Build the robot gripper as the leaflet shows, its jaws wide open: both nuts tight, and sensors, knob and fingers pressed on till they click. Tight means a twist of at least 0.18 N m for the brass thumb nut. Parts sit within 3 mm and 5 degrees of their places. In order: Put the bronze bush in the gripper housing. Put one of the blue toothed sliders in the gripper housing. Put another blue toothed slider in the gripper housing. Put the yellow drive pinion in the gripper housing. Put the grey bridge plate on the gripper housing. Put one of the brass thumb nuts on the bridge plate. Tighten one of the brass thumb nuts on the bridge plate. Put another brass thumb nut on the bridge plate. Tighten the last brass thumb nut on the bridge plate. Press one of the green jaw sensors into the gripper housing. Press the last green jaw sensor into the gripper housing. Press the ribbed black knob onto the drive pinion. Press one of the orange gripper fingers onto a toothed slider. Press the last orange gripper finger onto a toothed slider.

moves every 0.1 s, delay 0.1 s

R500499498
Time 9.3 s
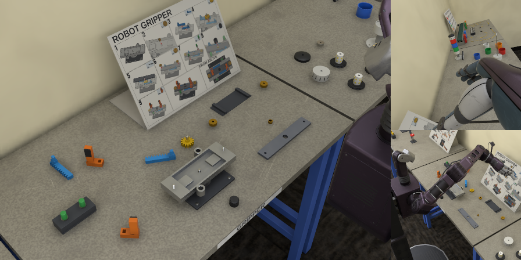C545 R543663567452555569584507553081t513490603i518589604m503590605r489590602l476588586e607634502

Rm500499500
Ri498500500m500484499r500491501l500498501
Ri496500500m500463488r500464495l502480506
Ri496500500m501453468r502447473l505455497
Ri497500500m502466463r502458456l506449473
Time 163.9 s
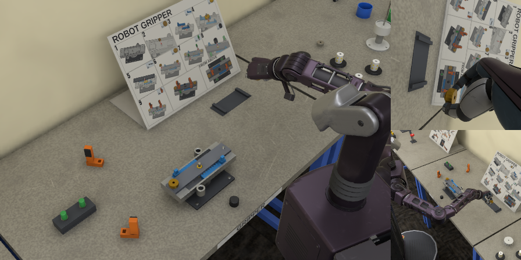C545 R546736542504569572400500506012t512522604i512556605m506538552r491536547l482535543e623708475

R480500449500479500500
R480501449499479500500
R479500449499478500500
R479501449499478500500
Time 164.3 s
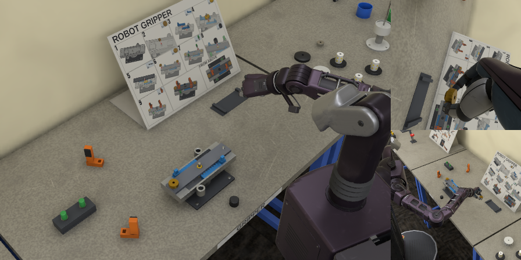C545 R538736523484569570402500478012t512522604i512556605m506538552r491536547l482535543e628708473

R479500450499479500500
R479500450499479500500e501498500
R479500450500479500500e499497501
R479500449500479501500
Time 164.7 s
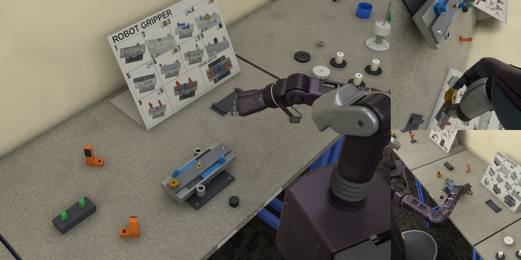C545 R531736507468570564411501455012t512522604i512556605m506538552r491536547l482535543e629708473

R479501450499479500500
R481506456499481500500
R484511463500484500500
R491517477500490500500
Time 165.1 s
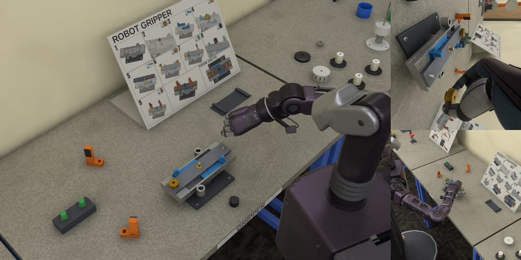C545 R523739487451569553427500431012t512522604i512556605m506538552r491536547l482535543e625709474

R496517490
R499513498
hold
hold
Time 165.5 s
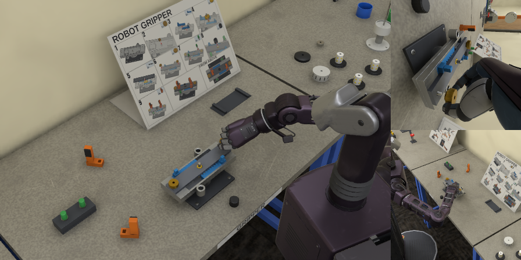C545 R522743485449569551430500429012t512522604i512556605m506538552r491536547l482535543e625711473

hold
R499500498499500500500
R498500498498500499500
R498501499
R499502499
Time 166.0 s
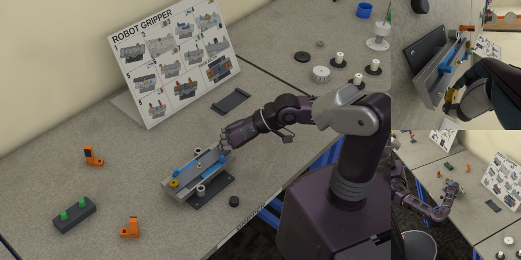C545 R521744484449571549430500429012t512522604i512556605m506538552r491536547l482535543e624711473

R499504499
R500504499
R499505499
R500504499
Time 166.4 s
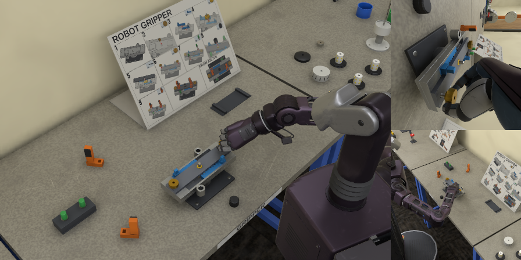C545 R521745484449571549430500429012t512522604i512556605m506538552r491536547l482535543e624712473

R499503499
hold
hold
R499500498500506500500
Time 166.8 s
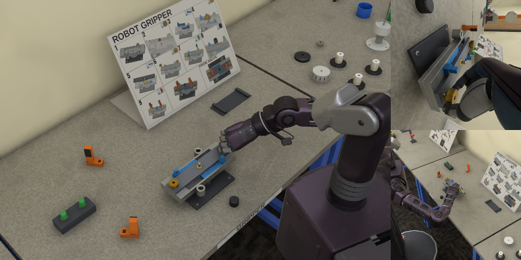C545 R521746484449571549430500429012t512522604i512556605m506538552r491536547l482535543e624712473

R498500497500513500500
R498500497500518500500
R497500497500520500500
R497500498500522500500
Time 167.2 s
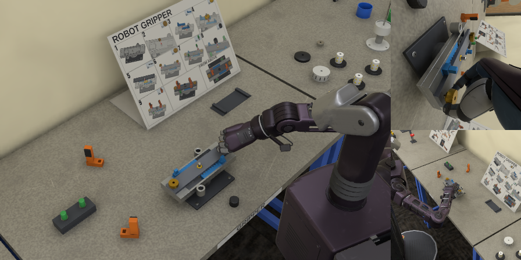C545 R521746484461571558417499444013t511522604i512556605m506538552r491536547l482535543e623717472

R497500498500522500500
R497500498501523500500
R497500498501523500500
R497500498500522500500
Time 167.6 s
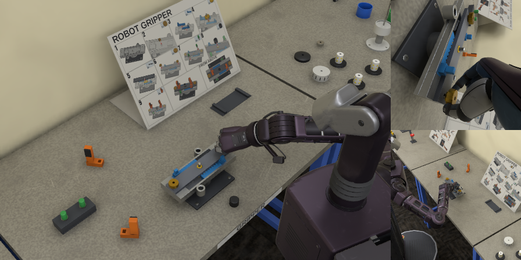C545 R521746484477571567405499468013t511522604i512556605m506538552r491536547l482535543e618723471

R498500499500520500500
R498500499500514500500
hold
hold
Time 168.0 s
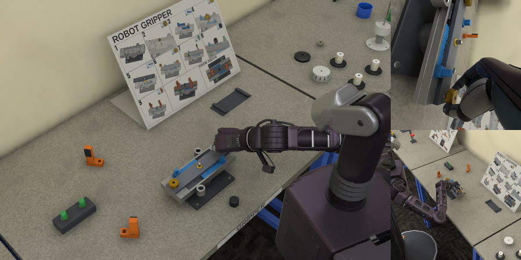C545 R521746484492571570400499490013t511522604i512556605m506538552r491536547l482535543e611729469

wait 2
Rt502509498i502491498
Rt501503499i501497499
R500499499t500499500i500501500
Rt500497500i500503500
R499499499t500495500i500504500
hold
Rt500498500m500499502r500500501l500500501
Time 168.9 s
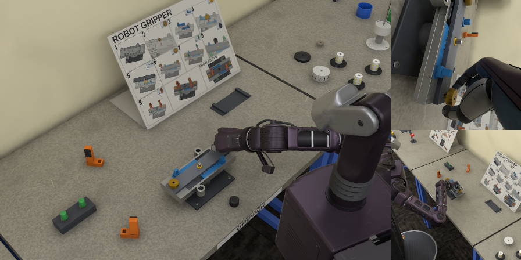C545 R521746484493571570400499490019t511518604i513560605m506538552r491536547l482535543e611729469

Rt501500500i500501500m500500505r500497503l501498502
Rm500500506r500499505l500498504
Rm500500505l500499503
R499499499m500499504r500500502
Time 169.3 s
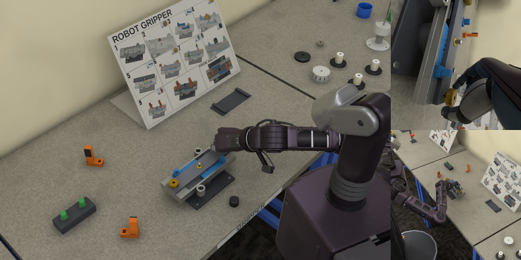C545 R521746484493571570400499490020t512517604i513562605m506537558r491534551l482533546e610729469

R500495499m500499504r500500502l500500503
R500489499l500500502
R500484499r500500502
R499481499r500500502l501500501e497483510
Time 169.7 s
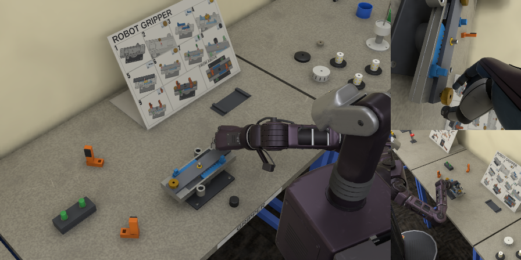C545 R521744484492571570400499490019t512517604i513562605m506536562r491534553l481533548e610728470

R499483499e498479511
R499486499e499482509
Rr500500501l500500501
R500497499
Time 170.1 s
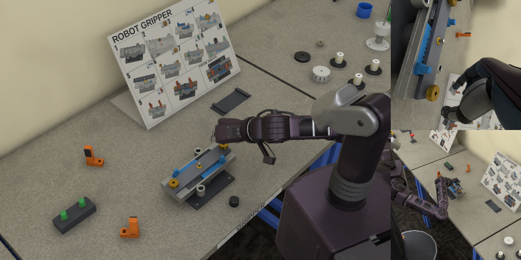C545 R521737484493571570400499490019t512517604i513562605m506536562r491534555l482533550e609721473

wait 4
R499500499
hold
R499501499
hold
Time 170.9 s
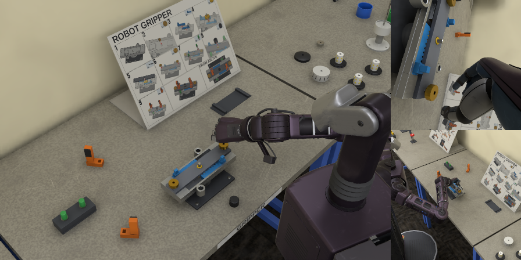C545 R521737484493571570400499490019t512517604i513562605m506536562r491534556l482533550e609721473

hold
hold
hold
B492503500
B479507500
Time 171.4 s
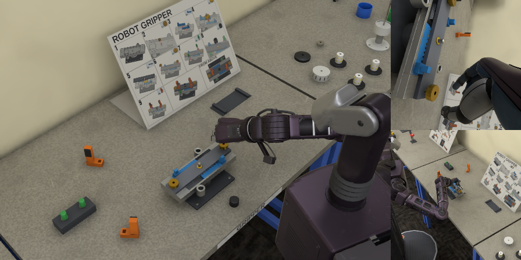C545 R521738484493571570400499490019t512517604i513562605m506536562r491534556l482533550e609721472

B465513500
B454517499
B446520499
B443521499
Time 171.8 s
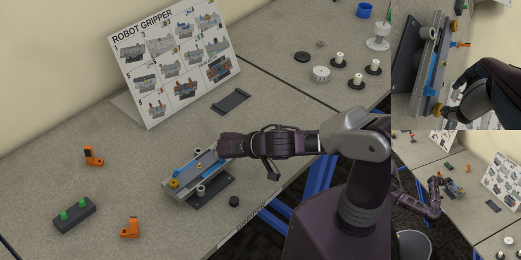C545 R522738468493571570400499491019t512517604i513562605m506536562r491534556l482533550e610721460

B445520500
B452517500
B461514500
B476509499
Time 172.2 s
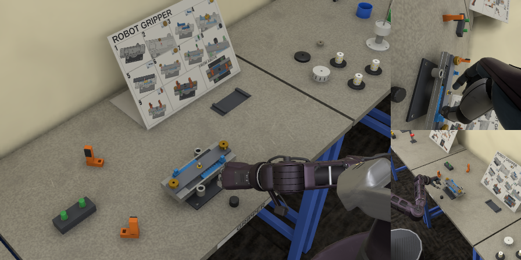C545 R524737444493571570400499491019t512517604i513562605m506536562r491534556l482533550e612721436

hold
R499502504500500499500
hold
R499500500
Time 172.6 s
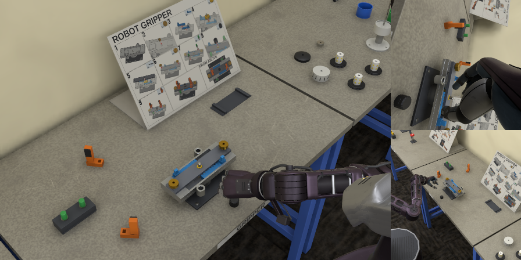C545 R524738441493571570400500491019t512517604i513562605m506536562r491534556l482533550e612721429

R499498496
hold
hold
hold
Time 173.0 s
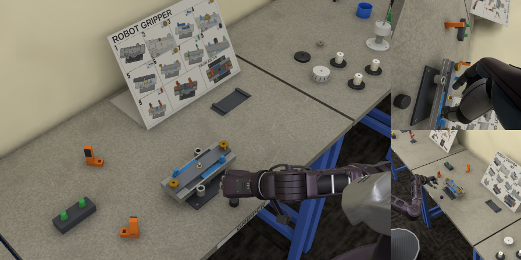C545 R524738441493571570400500491019t512517604i513562605m506536562r491534556l482533550e612721429

R499499507501498500500
R498498517502495500500
R498497532504492501500
R498496542505489501500
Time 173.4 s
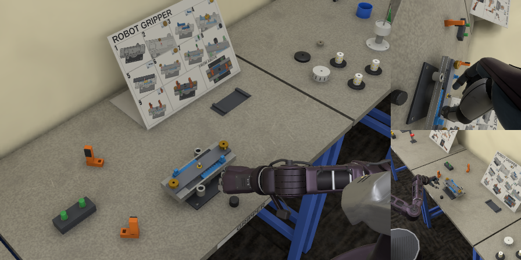C545 R523737447489569572401500485019t512517604i513562605m506536562r491534556l482533550e615719430

R498496550506487501500
R497497553506486502500
R497498556506485502500
R497500554506485502500
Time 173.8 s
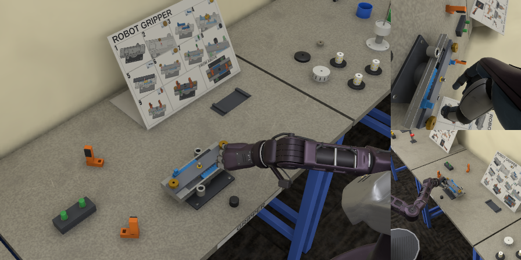C545 R522736465477564573405500470019t512517604i513562605m506536562r491534556l482533550e619714431

R498504549506487503500
R499509540505490503500
R499513524
R499515510502498501500
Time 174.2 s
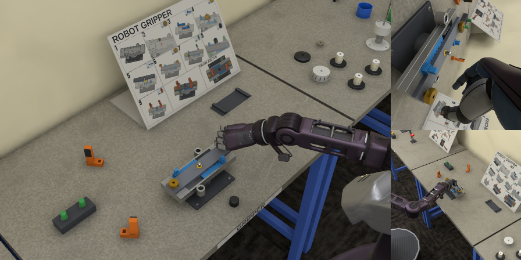C545 R521738483463558572411500455019t512517604i513562605m506536562r491534556l482533550e617708433

R499511500
hold
R500500498
hold
hold
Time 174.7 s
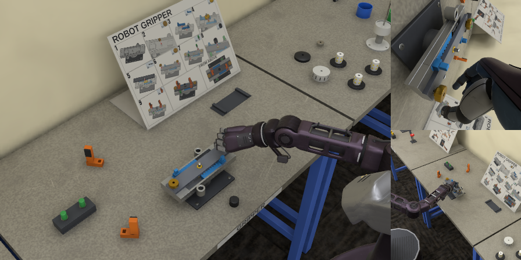C545 R521742484462557573411500454019t512517604i513562605m506536562r491534556l482533550e616710433

R499504498
R499508498500500499500
R500511498
R500510499
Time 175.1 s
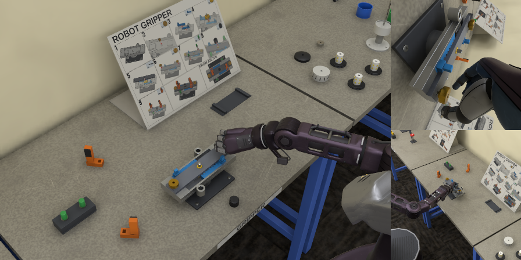C545 R521744484463557573411500454019t512517604i513562605m506536562r491534556l482533550e615711433

R500507498
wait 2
R499499499
hold
R506499497
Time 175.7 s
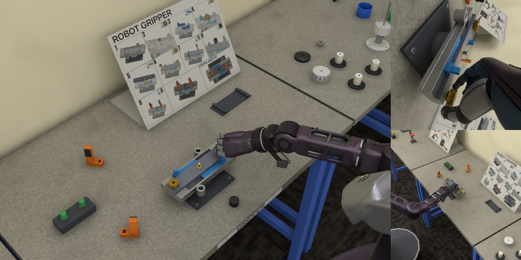C545 R521747484463558573411500454019t512517604i513562605m506536562r491534556l482533550e615712432

R519499493
R521499494
R509499501
R495500509
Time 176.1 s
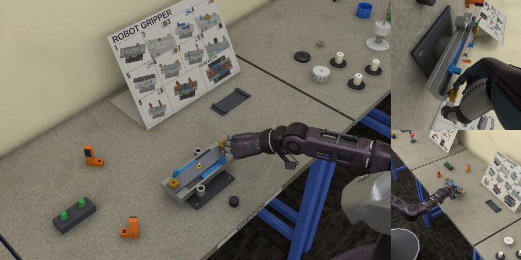C545 R527746482463557573411500454021t512517604i513565606m506536562r491534556l482533550e621712431

R490500515i500495499
R490500519
R494501521i499491499
R488501511i500489499e483498503
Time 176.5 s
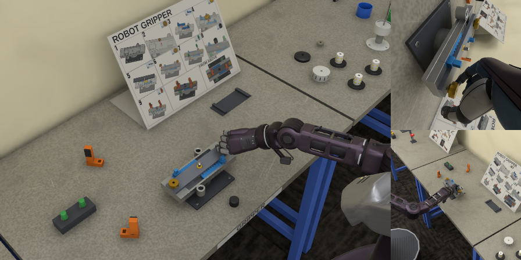C545 R523746488462558572411500454022t512517604i512567605m506536562r491534556l482533550e614713432

R474500495i501489499e479494504
R472499483
R486499481i500501500
R503499483i500504501
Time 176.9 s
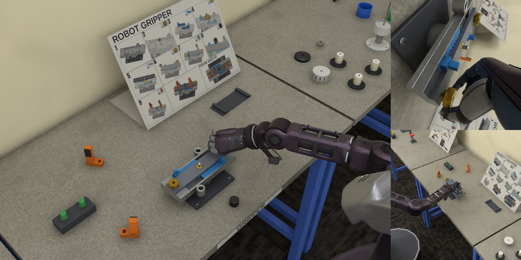C545 R516747486463557573411500454022t511512605i513557604m506536562r491534556l482533550e609711433

R509499482t502506500i500504501
R507498480t503508500
R504498479t504510500
R511499488t504513499
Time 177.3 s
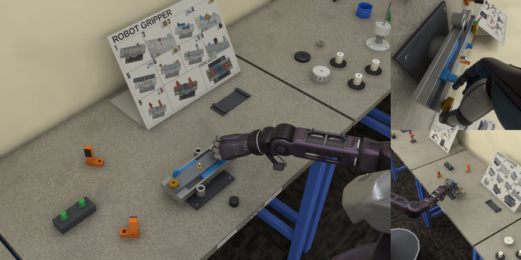C545 R519747481463557573411500454027t511509605i513561605m506536562r491534556l482533550e614711433

R525500503t503513499
R528501515t501505499
R514500517t499498500
R497500514t498496500
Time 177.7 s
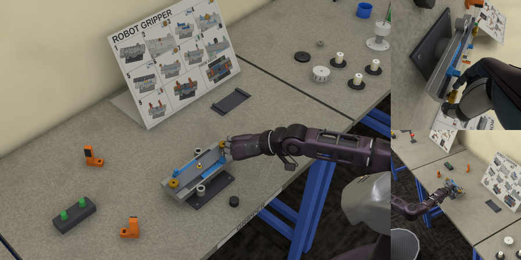C545 R527747482462558572411500454017t514521604i513564606m506536562r491534556l482533550e621710432

R489499516
R490500519t499498500
R493500521i499493499
R488500511i499490499
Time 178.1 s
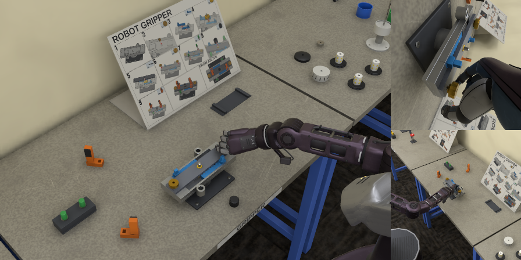C545 R523746487462558572411500454022t513518604i513568606m506536562r491534556l482533550e616710433

R474499494i500490499e478495504
R472499483i501492499
R485498481i501500500
R502499483i500503500
